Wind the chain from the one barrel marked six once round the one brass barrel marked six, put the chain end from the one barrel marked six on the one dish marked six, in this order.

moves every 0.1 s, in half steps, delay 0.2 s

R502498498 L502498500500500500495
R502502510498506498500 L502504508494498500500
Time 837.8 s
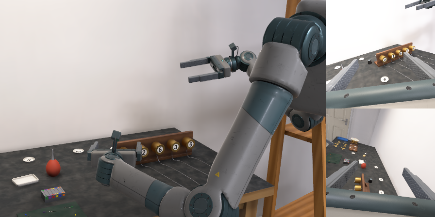C516 R528592714403518481477477595128e646621675 L471633608498511599600498502128e537622485

R500510528496514494500 L502514524486498498492
R501520550492524490500 L499524542474496496500
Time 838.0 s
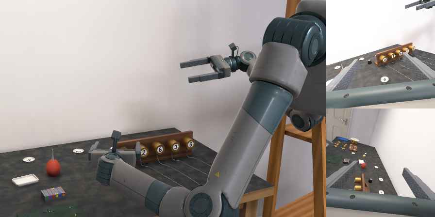C516 R528592714403518481477478595128e646621675 L471633608498511599600497502123e537622485

R503530568488532486500 L501534560464494496491
R509536578486538482500 L499540570458490495500
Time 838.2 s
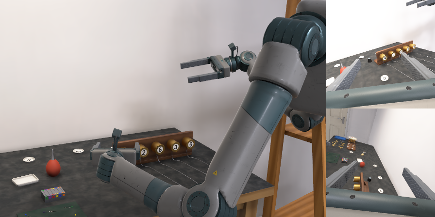C516 R527593717403520486481479596128e646621675 L471635611497516599600497503115e536621485

R515540582484540480500 L499544572456490495492
R521540580486542480500 L499544572456490495500
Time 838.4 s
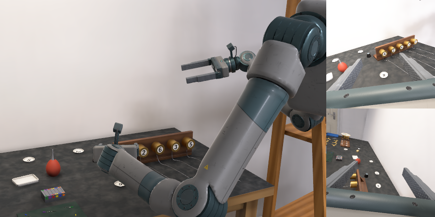C516 R527596723403524494490484598128e646621675 L471638616496527596600496506106e530618486

R527542578486542482500 L499546570454490495491
R533544574486542482500 L497550568454490493500e471508612
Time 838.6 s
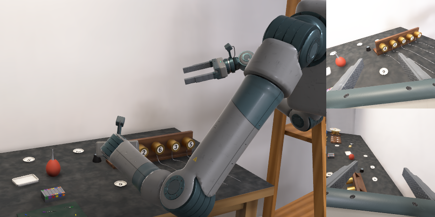C516 R529600732405531507504490599128e646621675 L470643624493542590599495510098e521615491

R539546571486542482500 L497554566454488493492e488520630
R545544569486542480500 L497560562454488493500e508528644
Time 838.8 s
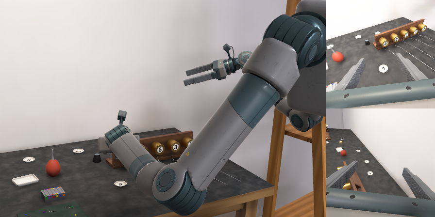C516 R531603737408535515513492599128e645621674 L470646629492552585599495513089e519615495

R551544565486542480500e458510477 L499564556452490495494e520528652
R555542561486542480500e434512463 L499568550452490495500e528520656
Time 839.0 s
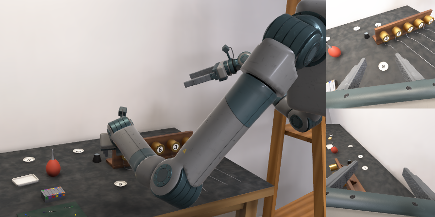C516 R535609745414543527528496596128e644621673 L470653636490565575598495518081e518617512

R559544553484542480500e415512451 L499572544454490495500e532510656
R563544547484542480500e411506451 L500574536454490495500e534500650
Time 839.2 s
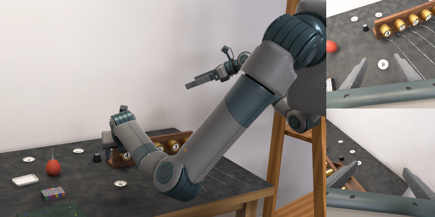C516 R538611749418547533537498593128e643622672 L469657640489573568598496520075e519619518

R565544541486540480500e409502451 L502574530456490495500e534492644
R560536533488534484500e421498459 L504564522464492496500e528486622
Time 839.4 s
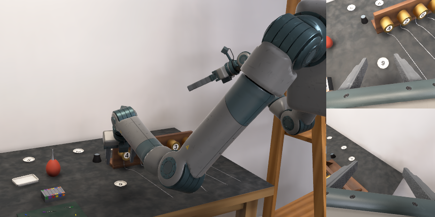C516 R543615754426554541548500588128e636623668 L469664644489582557597497524075e521620531

R548528521490526486500e438494471 L504548514472494498500e521484592
R532516510494518490500e460494483 L504530506482496498500e511486558
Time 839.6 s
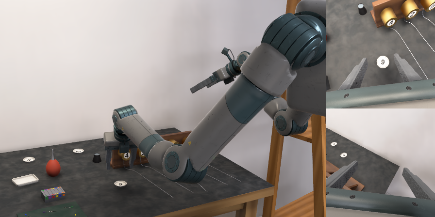C516 R549619758434559546558500582128e629624664 L469670647489588546596498527075e524620544

R516506502
hold
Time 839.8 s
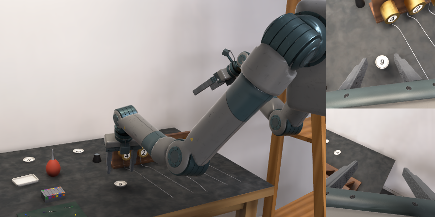C516 R553622760440563549564501577128e623623661 L469675648489592538596499528075e527619552

hold
R500498498
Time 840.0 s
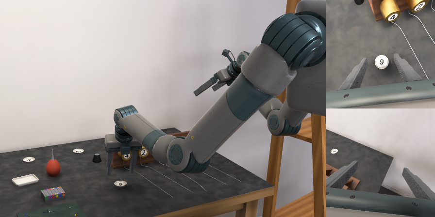C516 R554623761442564550566500575128e621623659 L469676648490593536596500529075e527618555

hold
hold
hold
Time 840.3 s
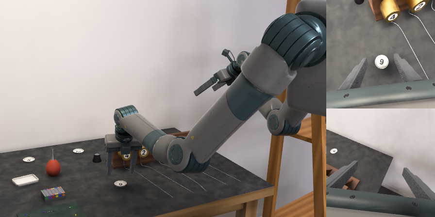C516 R554623761442564551566500575128e621623659 L469676648490593536596500529075e527618556

R500496496 L502496496
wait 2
R502496496
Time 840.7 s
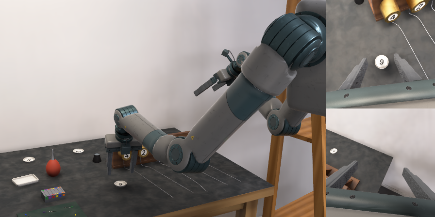C516 R554623761442564551566500575128e621623659 L469676648489593536596500529075e527618556

hold
hold
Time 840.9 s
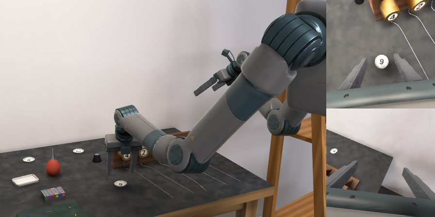C516 R554622761442564551566500575128e621623659 L469676648489593536596500529075e527618555

L500510498e510500514
L500524498500500500492e520502522
L502542498
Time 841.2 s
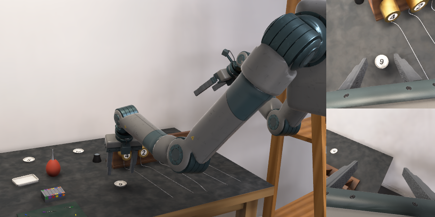C516 R554622761442564551566500575128e621623659 L469676648489593536596500529075e527618555

L502548500500500502495
L502544498
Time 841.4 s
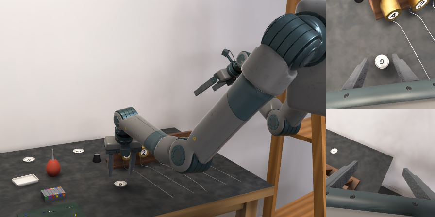C516 R554622760442564551566500575128e621623659 L469678648490593536596499529067e529618557

L500532498
hold
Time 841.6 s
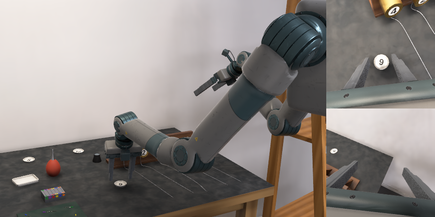C516 R554622761442564551566500575128e621623659 L469683648489593536596500529062e530619558

hold
hold
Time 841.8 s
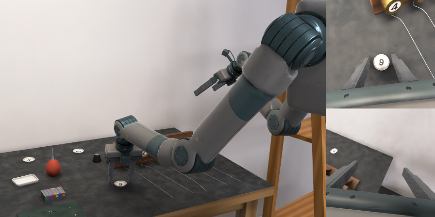C516 R554622761442564550566500575128e621623659 L469686648489593536596500529062e531619558

hold
L500498498500500500481
hold
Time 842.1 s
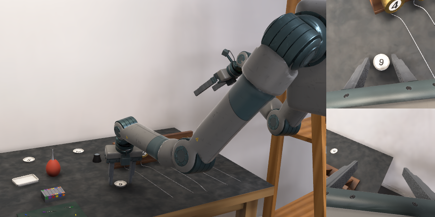C516 R554622761442564550566500575128e621623659 L469686648489593536596500529062e531619558

hold
hold
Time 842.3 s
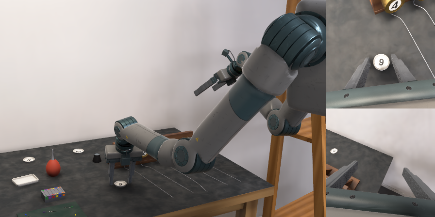C516 R554622761442564550566500575128e621623659 L469686648489593536596500529046e531619558

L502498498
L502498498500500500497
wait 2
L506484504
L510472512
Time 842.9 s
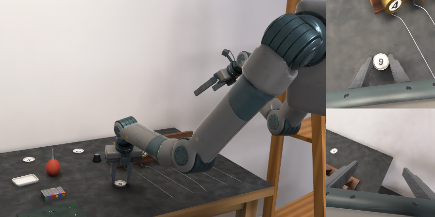C516 R554622761442564550566500575128e621623659 L469686648489593536596500529045e531619559

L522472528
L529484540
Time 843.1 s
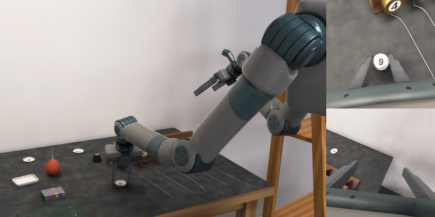C516 R554622761442564551566500575128e621623659 L470684649489593536596500529045e531619559

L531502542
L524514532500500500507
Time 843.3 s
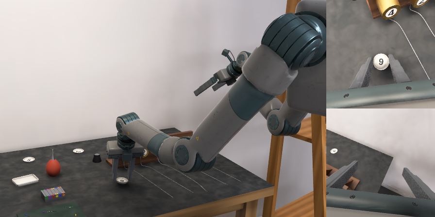C516 R554622760442564551566500575128e621623659 L471683652489593536596500529045e532619560

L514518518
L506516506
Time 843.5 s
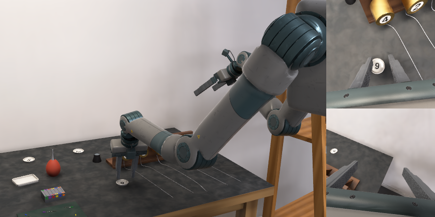C516 R554622761442564551566500575128e621623659 L474683656489593535596500529042e533618563

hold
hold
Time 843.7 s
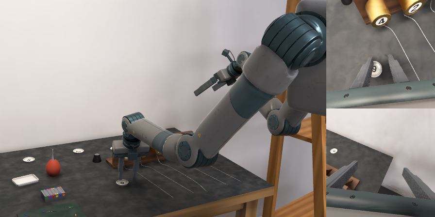C516 R554622761442564550566500575128e621623659 L475685657489593535596500529042e534617565

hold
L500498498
